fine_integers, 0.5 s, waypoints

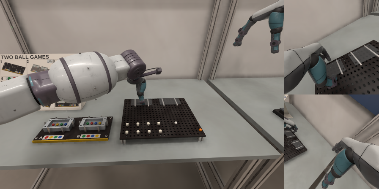R 602 -676 1138, 0 0 -100, 100 0 0, 119, tips 21 -14 152, 30 130 154, 6 130 155. L 802 -269 864, -6 -9 -99, -94 35 3, 39, tips 22 -17 145, 22 -99 147, 9 -54 93. Base. Head -23 31. Camera 263 -35 1244, 79 -34 -52, -39 -92 0
60248,-67605,113774,22197,22189,-17,11900,2132,-1361,15190,2994,12959,15360,575,13026,15451,80247,-26918,86392,17358,-24888,599,3936,2205,-1697,14539,2210,-9926,14665,858,-5420,9251,0,0,0,-4047,5430

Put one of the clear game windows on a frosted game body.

60253,-67605,113773,22197,22189,-19,11900,2124,-1353,15192,2996,12954,15362,572,13022,15453,80179,-26873,85320,17357,-24892,609,3953,2216,-1688,14538,2205,-9943,14668,859,-5421,9262,-8,0,0,-4046,5437
